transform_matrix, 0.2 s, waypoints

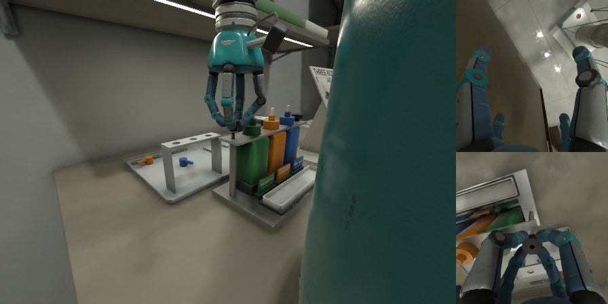R 272 -354 163, 0 2 -100, 97 25 0, 20, tips 0 -16 123, 16 0 123, 0 18 123, -18 0 123. L 359 397 278, 0 0 -100, 0 -100 0, 126, tips 0 73 123, 73 0 123, 0 -73 123, -73 0 123. Base. Head -60 20. Camera 123 -80 223, 47 -81 -35, -86 -51 0
right matrix: -0.245 0.969 -0.001 0.272 0.969 0.245 0.018 -0.354 0.018 0.004 -1.000 0.163; gripper: 0.020; thumb: 0.000 -0.016 0.123; index: 0.016 0.000 0.123; middle: 0.000 0.018 0.123; ring: -0.018 0.000 0.123
left matrix: 1.000 -0.001 -0.003 0.359 -0.001 -1.000 0.000 0.397 -0.003 0.000 -1.000 0.278; gripper: 0.126; thumb: 0.000 0.073 0.123; index: 0.073 0.000 0.123; middle: 0.000 -0.073 0.123; ring: -0.073 0.000 0.123
base: 0.000 0.000 0.000
head: -1.039 0.357

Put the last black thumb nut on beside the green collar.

right matrix: -0.245 0.969 -0.001 0.273 0.969 0.245 0.018 -0.355 0.018 0.004 -1.000 0.158; gripper: 0.006; thumb: 0.000 0.001 0.113; index: -0.009 0.000 0.107; middle: -0.003 -0.007 0.109; ring: 0.004 0.000 0.111
